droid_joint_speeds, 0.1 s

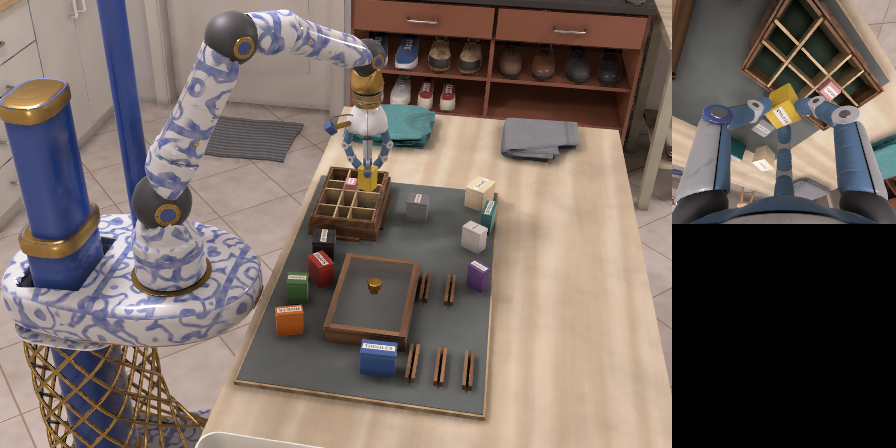R joints -32 22 14 95 -7 63 -52, 403 319 154, 2 0 -100, -18 98 -1, 31, tips 0 -24 146, 19 12 145, -21 12 146. Torso joints 495. Base. Camera 640 -1230 1038, -16 82 -55, 98 20 0

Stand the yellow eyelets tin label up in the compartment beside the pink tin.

[-0.31, -0.02, 0.25, 0.05, -0.12, -0.02, -0.09, 0.89, 0.000, 0.000, 0.000, 0.000, 0.000, 0.000, 0.000, 0.000, 0.000, 0.000, 0.000, 0.000, 0.00]
